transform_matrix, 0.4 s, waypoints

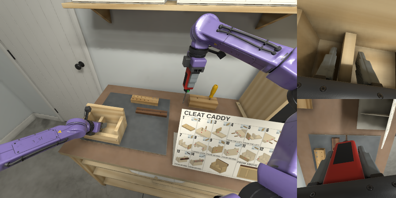R 516 -324 346, 0 0 -100, -97 24 0, 46. L 608 141 58, 58 -29 -76, -44 -90 1, 40. Base. Head -15 43. Camera 130 -23 656, 71 -19 -68, -27 -96 0
right matrix: -0.244 -0.970 0.002 0.516 -0.970 0.244 0.004 -0.324 -0.004 0.000 -1.000 0.346; gripper: 0.046
left matrix: 0.688 -0.442 0.576 0.608 -0.335 -0.897 -0.289 0.141 0.644 0.006 -0.765 0.058; gripper: 0.040
base: 0.000 0.000 0.000
head: -0.270 0.750

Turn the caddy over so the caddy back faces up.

right matrix: -0.244 -0.970 0.001 0.517 -0.970 0.244 0.003 -0.324 -0.004 0.000 -1.000 0.347; gripper: 0.036
left matrix: 0.733 -0.370 0.571 0.574 -0.268 -0.928 -0.258 0.157 0.625 0.036 -0.780 0.122
